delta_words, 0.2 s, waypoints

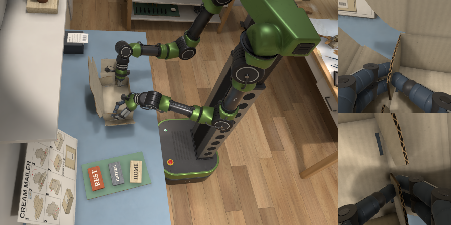R -74 1275 974, -11 97 20, -9 -21 97, 0, tips 0 -6 144, 12 7 146, -12 8 146. L -74 1257 748, -72 61 -33, -32 13 94, 0, tips 0 3 142, 12 -10 147, -12 -10 146. Base. Camera 1313, 14 84 53, 99 -17 0

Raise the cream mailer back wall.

R down 6 tipaway 0t500515494i500477486m500480490 L right 3 down 12 near 1 ccw 2 tipright 1t500484492i500521491m500518492 B500500500
